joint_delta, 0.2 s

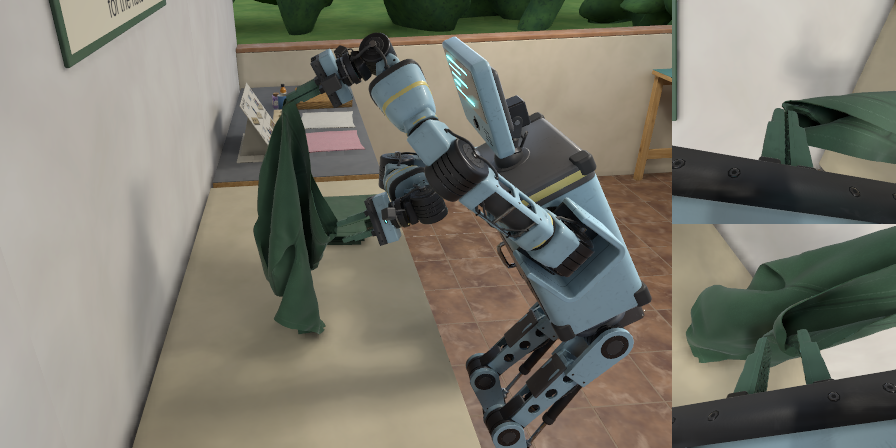R joints 125 -14 -81 87 26 -114 16, 541 121 1112, 91 -19 -37, 30 -32 90, 30. L joints 157 11 -74 60 65 -83 -40, 646 67 1419, 90 -6 -43, -43 -6 -90, 2. Torso joints 379. Base. Camera 599 1358 1764, -3 -89 -46, -100 5 -3

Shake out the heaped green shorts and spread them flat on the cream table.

R506518484509515524510500 L497501499504498501502498 T502
